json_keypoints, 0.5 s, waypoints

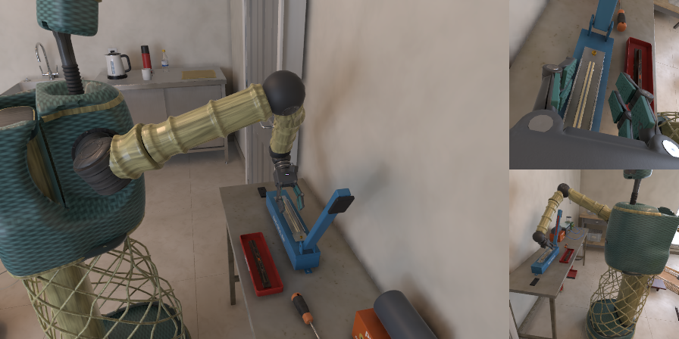R 659 -285 147, -21 -71 -67, -96 29 -1, 60. Base. Camera 15 -1159 884, 43 77 -47, 87 -49 0
{"arm": {"points": [684.3, -199.8, 228.0, 697.7, -296.9, 148.0, 620.9, -273.3, 146.9]}, "base": [0.0, 0.0, 0.000]}

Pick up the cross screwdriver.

{"arm": {"points": [578.9, -301.8, 238.2, 595.6, -405.7, 167.9, 517.6, -386.5, 166.8]}}
